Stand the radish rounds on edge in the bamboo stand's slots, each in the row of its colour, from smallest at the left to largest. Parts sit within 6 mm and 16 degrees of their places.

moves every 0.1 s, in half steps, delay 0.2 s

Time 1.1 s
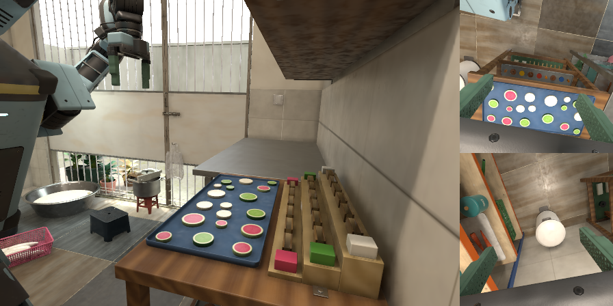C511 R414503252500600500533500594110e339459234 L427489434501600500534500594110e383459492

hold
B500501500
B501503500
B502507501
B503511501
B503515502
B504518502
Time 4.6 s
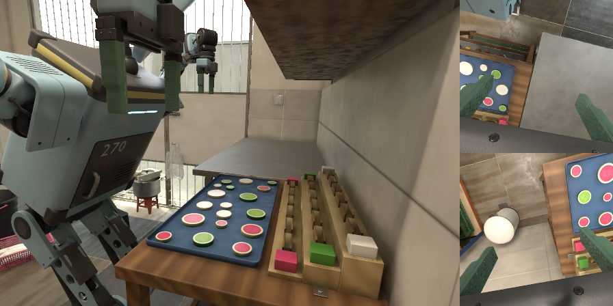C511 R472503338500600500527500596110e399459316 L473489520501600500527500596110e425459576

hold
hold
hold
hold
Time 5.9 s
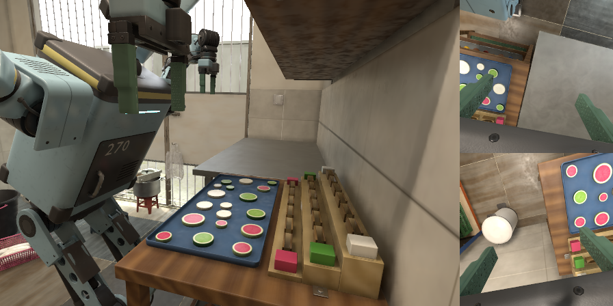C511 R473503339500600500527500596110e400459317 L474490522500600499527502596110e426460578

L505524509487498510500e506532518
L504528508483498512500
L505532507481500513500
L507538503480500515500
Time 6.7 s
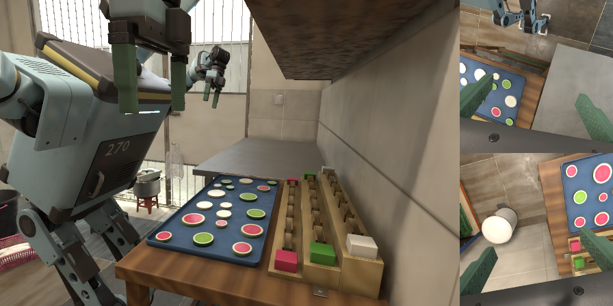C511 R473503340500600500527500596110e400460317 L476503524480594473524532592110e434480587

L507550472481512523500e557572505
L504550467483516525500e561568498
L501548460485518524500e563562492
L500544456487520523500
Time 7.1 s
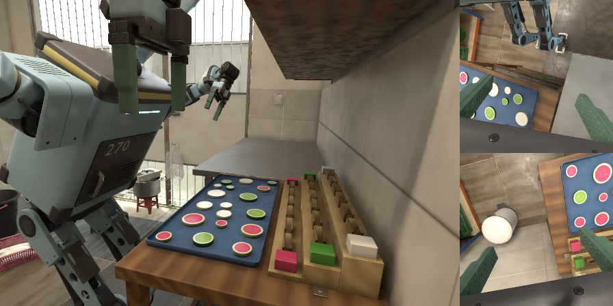C511 R473503340500600500527500596110e400460317 L478514519461584462525549584110e446495588

Re500500500 L497540453490522522500e566552479
L492538452492524522500e568546473
L491536451496526520500e569534469
L487534453499524517500e566530463
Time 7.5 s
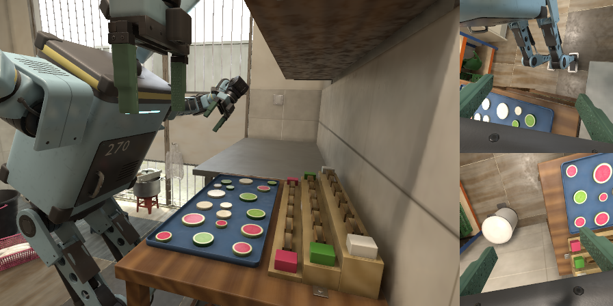C511 R473503340500600500527500596110e400459317 L477523509442573464528560575110e460506584

L486526457501522514500e559524463
L485524462503522515500e556518463
L486522466503522513500e550508463
L485520470505520509500e546510462
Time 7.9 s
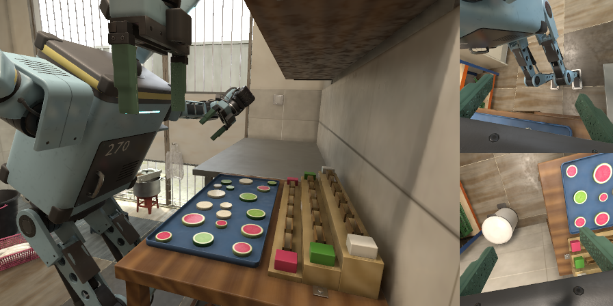C511 R473503340500600500527500596110e400459317 L474529500428565476533563570110e473511576

L486514476505516507500e536502468
L489514481505514507500e531502471
L491508485503512505500e524500480
L493506489503508503500e518498481
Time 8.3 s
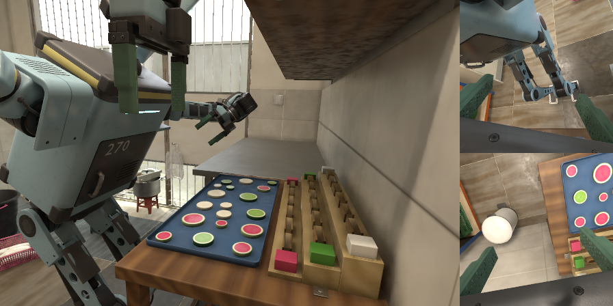C511 R473503340500600500527500596110e400460317 L472533494421561488538563567110e482512569

L495504493503504503500e510498490
L498502499502502501500
hold
hold
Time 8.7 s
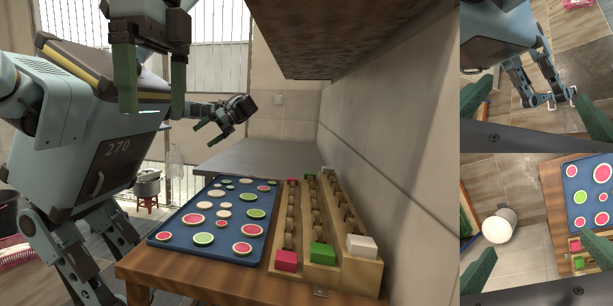C511 R473503340499600500527500596110e400460317 L471534493420559493540562567110e484512566

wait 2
R500502497
R496502492500502500500
R493504487503506500500
R488508480504508498500e479506494
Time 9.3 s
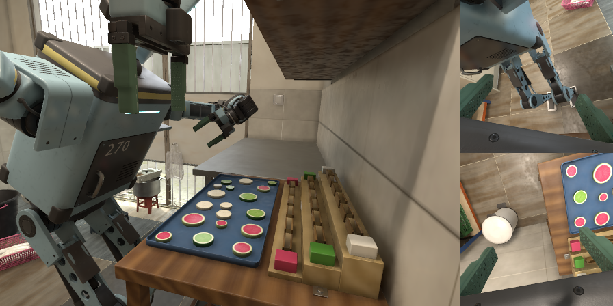C511 R473503339500600500527500596110e399460317 L471534493420559493540562567110e484512567

R485512475504510498500e472508493
R481516469506512499500e469512490
R478520464508514499500e467520486
R476524460510516498500e461526484
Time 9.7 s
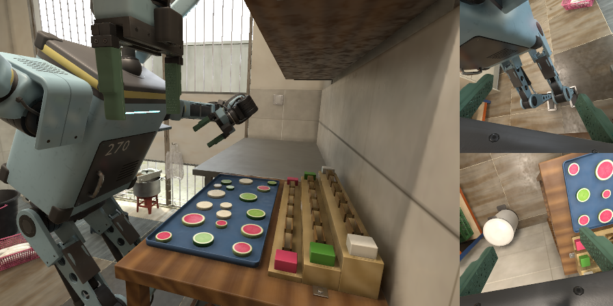C511 R470505335501600503533497594110e394462315 L471534493420559493540562567110e484512567

R473530460510518498500e460530486
R469536462511518499500e459536484
R469542465514518499500e460544483
R473550470517518498500e461546484
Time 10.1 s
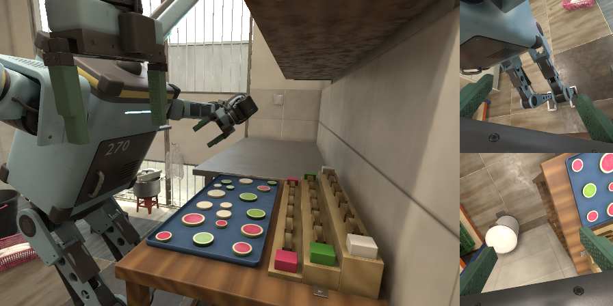C511 R464511326503599510544490589110e386469311 L471534493420559493540562567110e484512567

R473558476518516499500e464554484
R476562485520514501500e469558485
R481566495521512499500e473564486
R486572504523510500500e480568486
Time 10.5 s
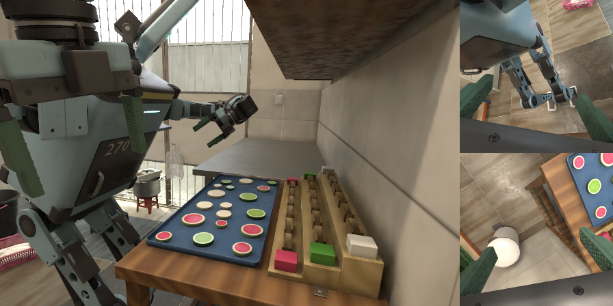C511 R458522320506597522555479581110e378480308 L471534493420559493540562567110e484512567

R492574517524506502500e487572487
R499574527524504502500e496574489
R506570541524502502500e502574491
R509562549524496502500
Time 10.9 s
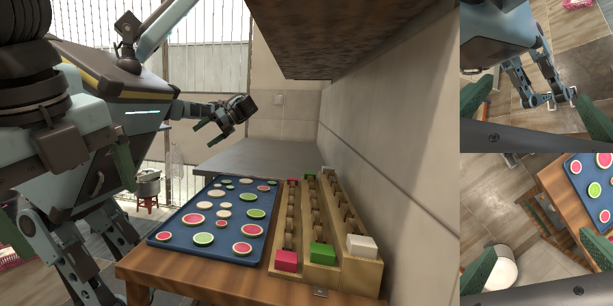C511 R455537322507592538560465572110e375496305 L471534493420559493540562567110e484512567

R510548554524488502500e521568494
R511536560524484502500e528558497
R516524567523480500500e542554498
R516520567520476501500e544550500
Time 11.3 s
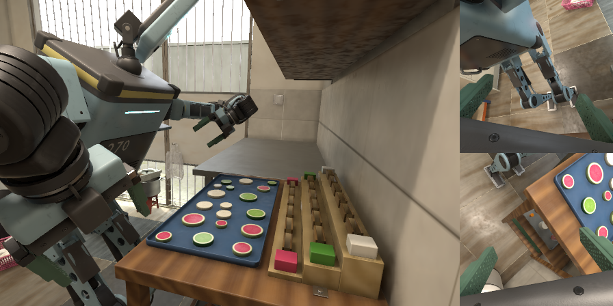C511 R457550332504584554558454567110e379510304 L471534493420559493540562567110e484512567

R515514564516476503500e550544502
R515510564513476503500e552538503
R513506560512476502500e553528504
R513502554509476502500e550522505
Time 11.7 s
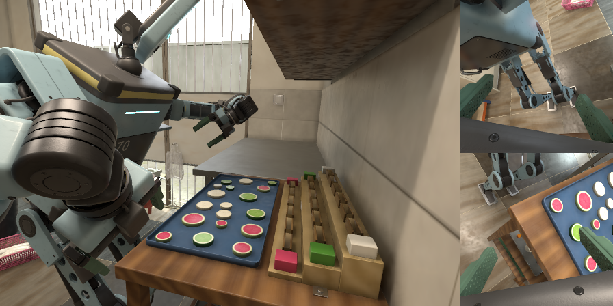C511 R460553347492575565547445569110e390520304 L471534493420559493540562567110e484512567

R511500550507476501500e552516506
R509498546504478501500e545510505
R507498539502482501500e542506506
R505498535502484501500e536504506
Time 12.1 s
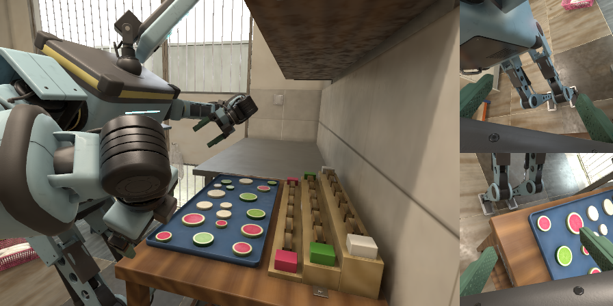C511 R463554358480571567535441573110e400524306 L471534493420559493540562567110e484512567

R504498527502486501500e533502506
R504498521500488500500e525500505
R501498514500492500500e517502504
R500498510500494500500e512498502
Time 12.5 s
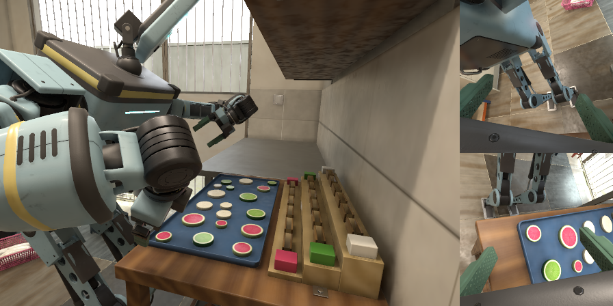C511 R464554365471570565527440576110e408524307 L471534493420559493540562567110e484512567

hold
hold
R502498501502502501460 L500498497500498500460
R504492508503510503460 L493490487496490505460
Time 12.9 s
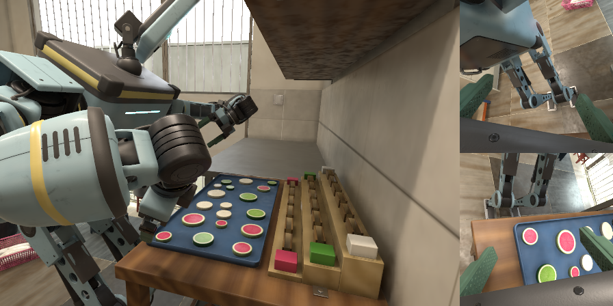C511 R464553367469570564524441577110e409524307 L471534493420559493540562567110e484512567

R508482519507518508460 L485480470491480514460
R512470530511532514468 L480462448487468526460
R517458539518544519500 L483444429487456536464
R524446543524554527500 L493426417488444544500
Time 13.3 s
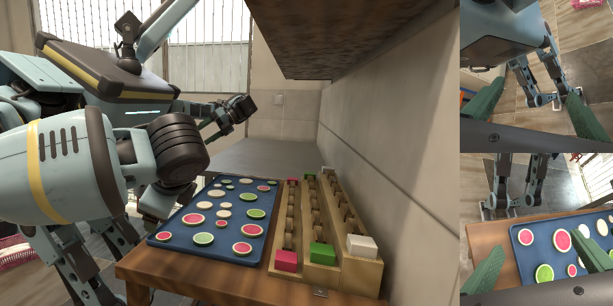C511 R465551370473567569534439572073e408524307 L469531488417553482529568568067e483513568

R529440544528558535500 L506414413487438551500
R534436538531560541500 L528410415489436558500e481496518
R539434529534558543500 L547412423494436562500
R543434520538558546500 L567418430498436566500
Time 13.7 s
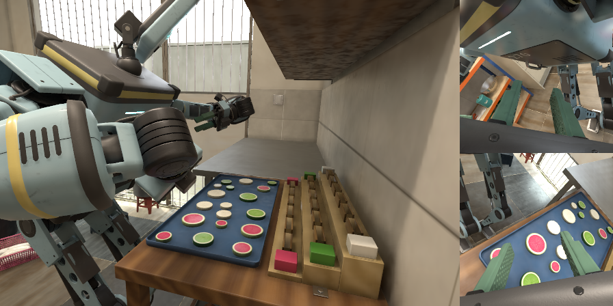C511 R471539379491549587570441540063e403522306 L468515471420522445478575562039e480513571

R547436512539558550500 L583428439499438568500
R552436503542556552500 L597442450502442571500
R555440496546554555500 L609460457506444575500
R558446485550550556500e483484496 L616480465510446577500e495498506
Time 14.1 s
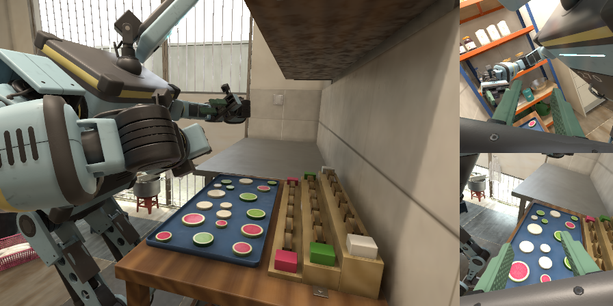C511 R481525383518525595594467491063e398520305 L483498456450488414423551538039e477514573

R560452479552548557500 L617500474511448578500e497496503
R564460472553548558500 L616522481513450580500e503500497
R565468468557546559500 L609544486516452582500e507494495
R565478465559542558500 L596566490519458582500
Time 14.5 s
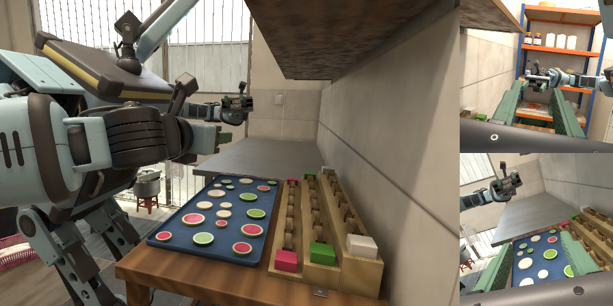C511 R493514379547506588586518453063e395517304 L507495450496479402400497505039e477513573

R564488462562540560500 L585584494522460584500
R563498461562540560500 L565600496524462584500
R561510462565538560500 L545612498529466582500
R558522467563536559500 L519620502533470580500
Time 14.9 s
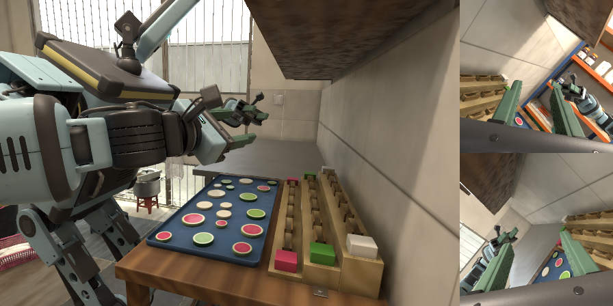C511 R507510372572497569550572451063e397515304 L527510448533502405423442472039e480508571

R557532471565536560500 L498626506537472581500
R551542475562536560500 L472626509541476580500
R546556481562536560500 L450622514545480578500
R539564490559536561500 L428608519548484575500
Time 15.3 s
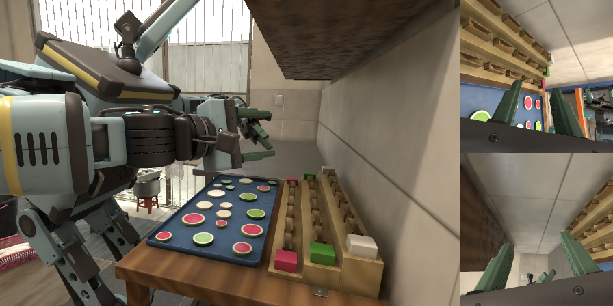C511 R519515365588505548502599486063e404507304 L530535448538545419476421444039e487499564

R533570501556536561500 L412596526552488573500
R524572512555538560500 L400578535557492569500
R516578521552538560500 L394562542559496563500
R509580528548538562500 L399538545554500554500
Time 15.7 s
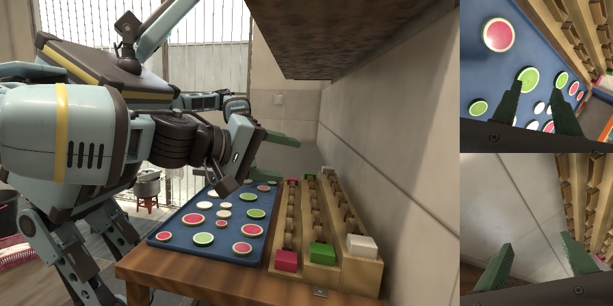C511 R527529363591529530462586534063e415502306 L514558452509584446522446419039e494495554

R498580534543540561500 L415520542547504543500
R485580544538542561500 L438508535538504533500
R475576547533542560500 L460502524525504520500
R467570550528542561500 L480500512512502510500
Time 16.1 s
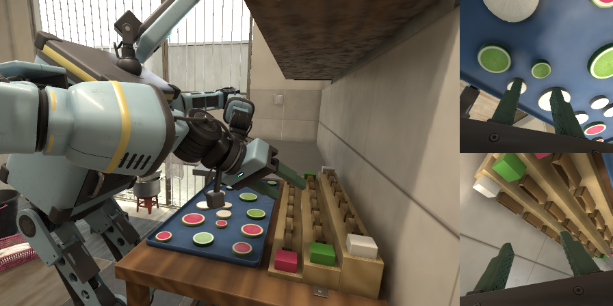C511 R528546370578559519448546572063e428501312 L494566461475595481534490406039e499494545

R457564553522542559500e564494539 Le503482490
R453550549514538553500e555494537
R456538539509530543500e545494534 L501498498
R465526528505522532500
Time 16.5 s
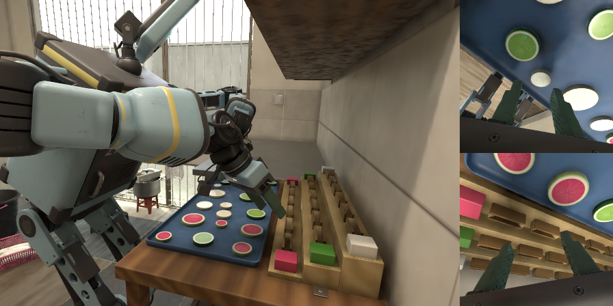C511 R520561381551585512462510592063e441501319 L490566463468594489533500406039e500491543

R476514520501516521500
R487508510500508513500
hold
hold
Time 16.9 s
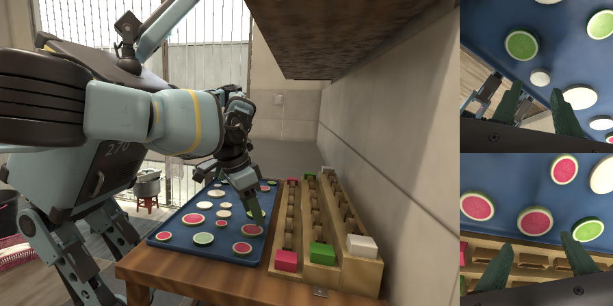C511 R513566386534594508476500597063e446500324 L490566463468594489533500406039e500491543

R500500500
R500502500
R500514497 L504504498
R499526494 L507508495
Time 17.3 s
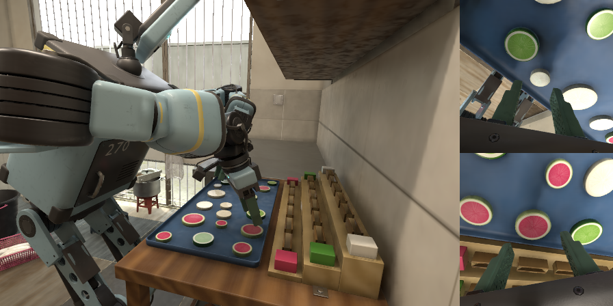C511 R513566387533594508476500597063e446500324 L490566463468594488533500406039e500491543

R500530497 L505520494
R498530499 L503530497
R500526500 L500530500
R500522500 L499522502
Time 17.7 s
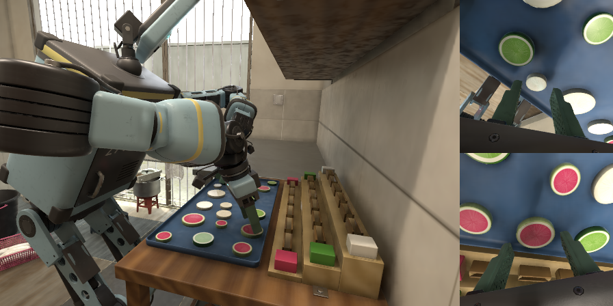C511 R513571386533594508476500597063e446503324 L491570462468594489533500406039e501493541

R500512500 L500512500
R500506500501500498487 L500508500500500500488
hold
R500502500500500500500
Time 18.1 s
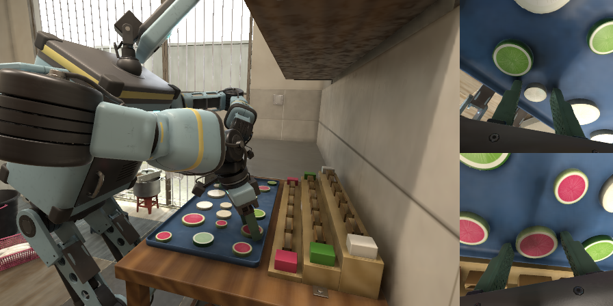C511 R513575386533594509476500597055e446505324 L491573463468594489533500406039e501495541

hold
R500500500 L500496500
R500492500496496502500 L503482500500502497500
R500480500490492500500e505494504 L508464499499502492500e496472502
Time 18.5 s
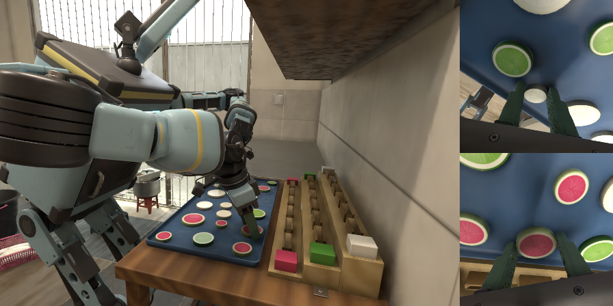C511 R513575386533594509476500597051e446505324 L491573463468594489533500406029e501495541

R502462501480480499500e516464515 L525442497499506482500e493454499
R500452500468468502500e524442527 L543426494503510471500
R503440500453458501500 L572422491501512460500
R504438501446450500500 L594430489501514452500
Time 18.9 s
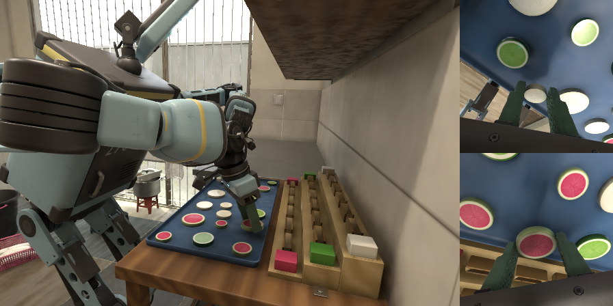C511 R513567386532595500462513591051e449498327 L496561462480598490529496404029e500486541

R507436501442444502500 L608442487502516447500
R510434500439442502500 L615452485501516444500e494466482
R513434500438440501500e518434551 L618462485501516444500e497474482
R517434501438440501500e512434548 L621470484501518444500e500484484
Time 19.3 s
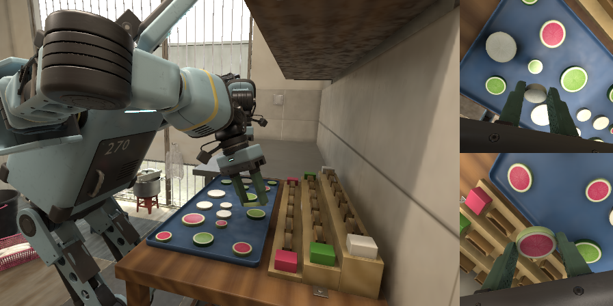C511 R515554386537589474431545557051e455486336 L518548459517598491515489402029e498478539

R526436500439442499500e508440548 L622476483501518444500e504494485
R533448501439442502500 L623484484501516444500e507504485
R546468501438442501500 L626488484501516444500e511516486
R554492500439442499500 L623492484501518444500e514524486
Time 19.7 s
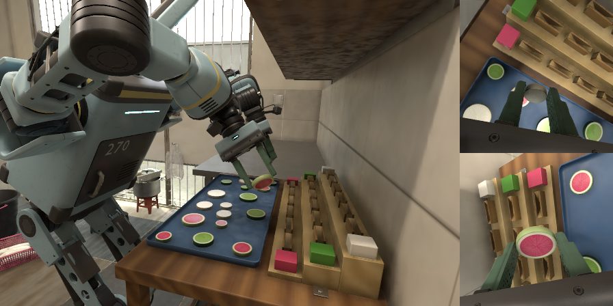C511 R520541386553573457418557497051e457473346 L544542456553584488498488401029e499476535

R552522499440442501500 L625498483500518443500e517534485
R544544497439442502500e520524516 L623504481500518443500
R532558498438442501500e523550500 L606510483500516449500
R524564499440442501500e516568477 L587516485501514457500
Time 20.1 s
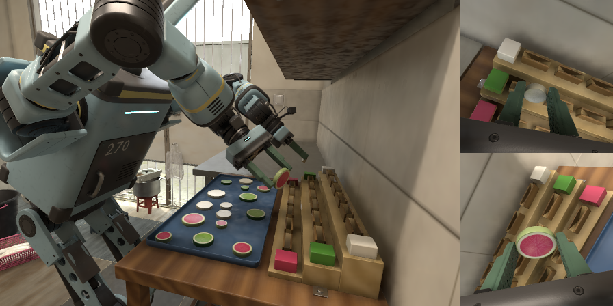C511 R531544386572553455432542440051e461473353 L571541453580556481482493402029e502483531

R516556500446446500500e506576461 L560518489501510467500
R511546499453454501500e497570456 L536520493499506479500
R506532499466466501500e493554464 L515512497499504489500
R503522500477476500500e493536474
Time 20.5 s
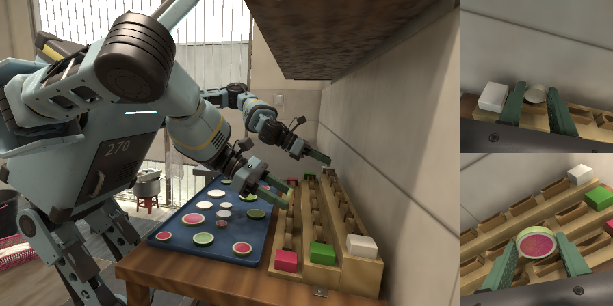C511 R534556386587538468462510408051e463488347 L585544451590536475474499404029e505493528

R502508501488488498500e494520485
R500506500e498510493
hold
hold
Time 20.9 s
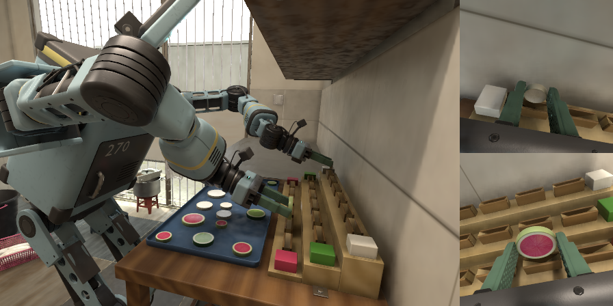C511 R535559386590534474473500404051e462493343 L585544451591534474473500404029e506494528

hold
hold
R500508500 L502506501
R500516500e501528496 L502514501
R500526500e497544487 L502524501
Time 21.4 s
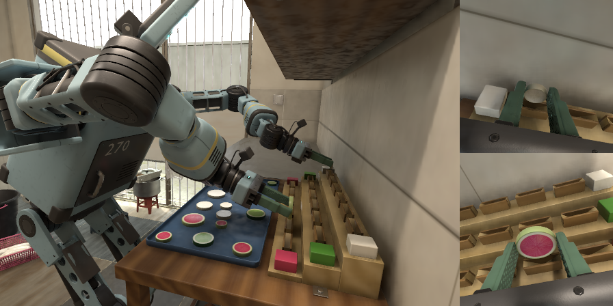C511 R535559386590534474473500404051e462493343 L585545451591534474473500404029e506494528

R501530498 L500528500
R501522498 L500520500
R499516502500500500511 L499516502500500500509
R500504500 L502502501
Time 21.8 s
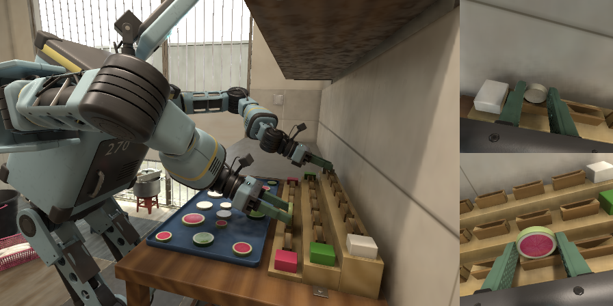C511 R535564386590534474472500404051e462501342 L585550451590534474473500404029e506497527

R500502500
hold
R499498502 L497500500
R487492507 L487494503
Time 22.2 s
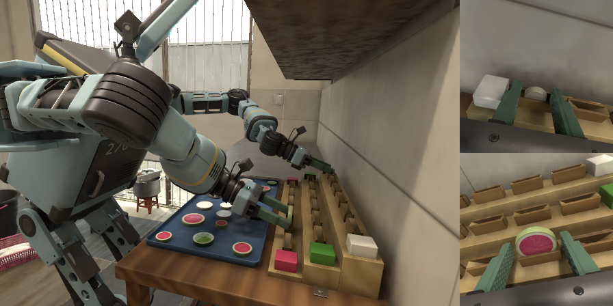C511 R535565386590534474472500404062e462501342 L586550451591534474473500404038e506498527

R470486515502500501500 L474488507500498503500
R451480532510504513500 L454484512500494516500
R437476549519510528507 L436484515499490533519
R432480565526514541500e509470518 L425490516499486548500e489466527
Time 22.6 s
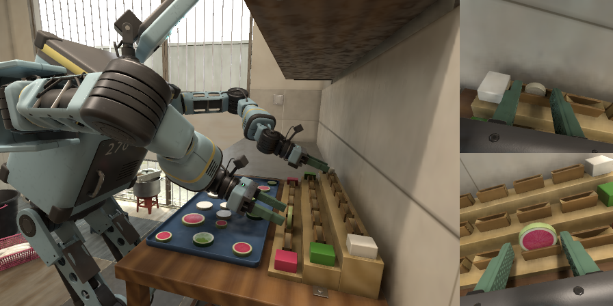C511 R529563389589539474471502404062e462499341 L580549452589538476475498403038e505495530

R431486575532518549500e512474523 L419498514499482558500e493494525
R432494584537520556500e516486528 L415508513499480568500e497506516
R430498593542522562500 L409516511500478577500
R431504598544524566500 L406526511499476581500
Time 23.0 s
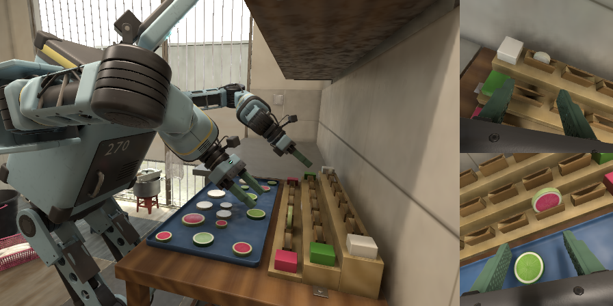C511 R514559405567571477457511410069e464494346 L563548455570570485489490401057e503491535

R432508600544524566500 L407532510499476581500
R437516601544522566500 L414544510497476580500
R438522602544522566500 L418552509498476578500
R447528591541522561500 L434554506499478574500
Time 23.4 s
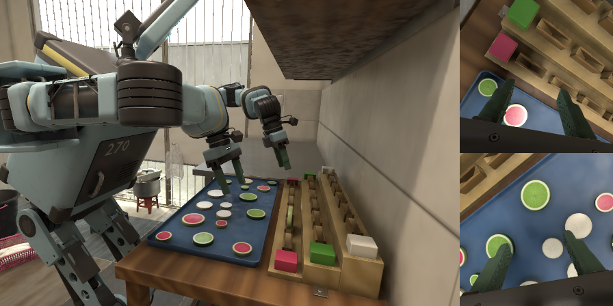C511 R500561425522597496437512423069e468500353 L544554458521597491513488402057e504492534

R455532574537520553500e507564523 L449552503498480566500
R470530550528514541500 L468544502498484550500
R483526530520510529500 L482532501498490534500
R490516515510506516500 L492518501501494518500
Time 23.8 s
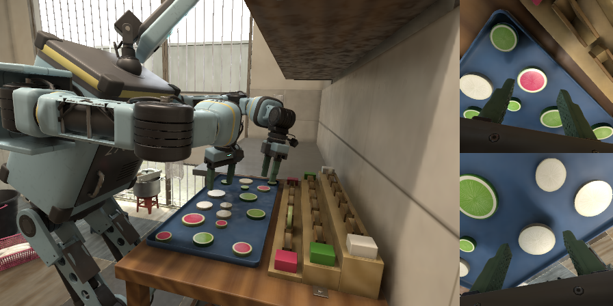C511 R490567441485596521424502435069e470513358 L533565459476596489531497405057e506502529

R495508506503502505500 L496508502
hold
L500500500500500500500
R501500498
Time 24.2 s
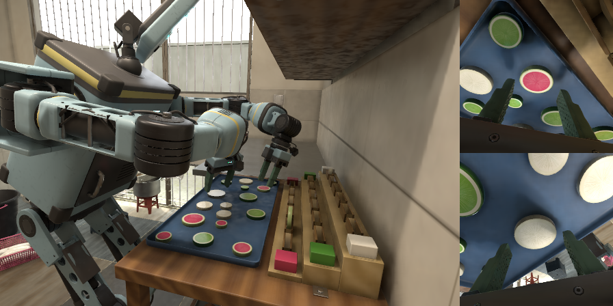C511 R489569444478594527422500437069e469517359 L531568459468594489533500406057e506505528

hold
hold
R499510502 L499512502
R499520502 L499524502
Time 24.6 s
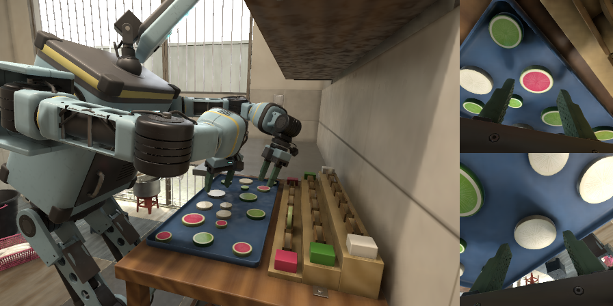C511 R489569443478594526422500437069e469517359 L532568459468594489533500406057e506505528

R499524502 L499526502
R500520500 L500520500e501500496
R499514502 L500514500e501500496
R500506500500500500487 L500506500500500500487
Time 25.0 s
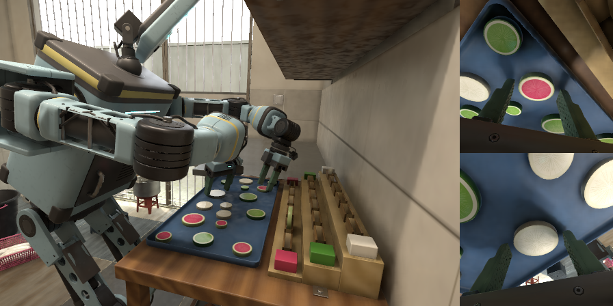C511 R489574444478594526422500437069e469520359 L531572459468594489533500406057e506506528

R500502500
L500502500
hold
R500498500
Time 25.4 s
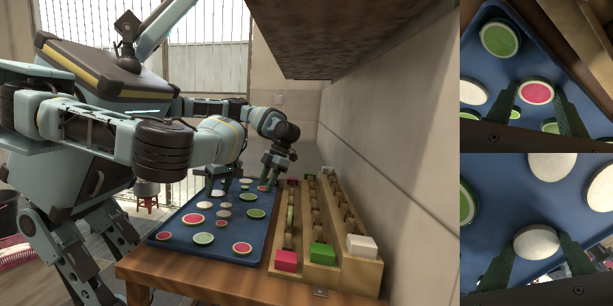C511 R489574444478594526422500437058e469520359 L531573459468594489533500406046e506507527

R501484498500498497500
R505464494498498493500
R518440478491496485500
R531426461485492480500
R548424441480490471500e498420480
